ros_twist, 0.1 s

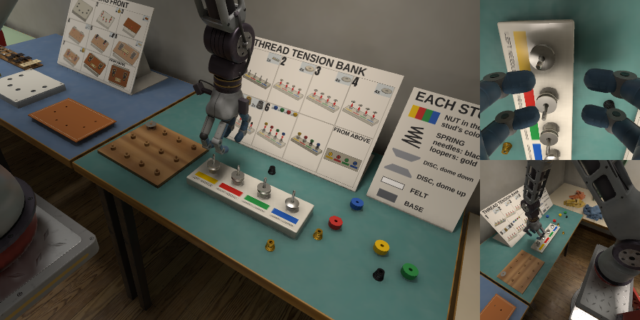R 665 -65 104, -1 0 -100, 100 1 -1, 39, tips 18 -27 130, 18 28 131, -18 27 131, -18 -27 130. Base. Camera 120 -429 575, 68 40 -62, 55 -84 6

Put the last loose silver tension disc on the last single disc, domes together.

twist: {linear: {x: 0.034, y: 0.221, z: 0.002}, angular: {x: 0.00, y: 0.00, z: 0.00}}
gripper: {position: 0.039}
thumb: {thumb_x: 0.000, thumb_y: 0.000, thumb_z: 0.000}
index: {index_x: 0.000, index_y: 0.000, index_z: 0.000}
middle: {middle_x: 0.000, middle_y: 0.000, middle_z: 0.000}
ring: {ring_x: 0.000, ring_y: 0.000, ring_z: 0.000}
cmd_vel: {linear: {x: 0.000, y: 0.000}, angular: {z: 0.00}}
